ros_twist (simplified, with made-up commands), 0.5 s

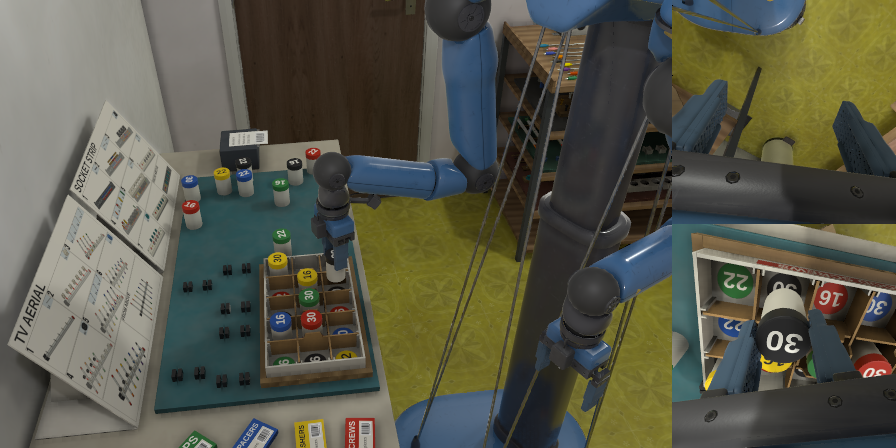R 306 -296 131, 0 -1 -100, 16 99 -1, 43. L 169 211 117, 0 0 -100, 5 100 0, 94. Base. Camera 885 564 1042, -44 -65 -62, -81 58 -3

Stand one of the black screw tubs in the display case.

right_twist: {linear: {x: 0.001, y: 0.000, z: -0.095}, angular: {x: 0.01, y: -0.01, z: 0.00}}
right_gripper: {position: 0.032}
left_twist: {linear: {x: 0.000, y: 0.000, z: 0.000}, angular: {x: 0.00, y: 0.00, z: 0.00}}
left_gripper: {position: 0.094}
cmd_vel: {linear: {x: 0.000, y: 0.000}, angular: {z: 0.000}}
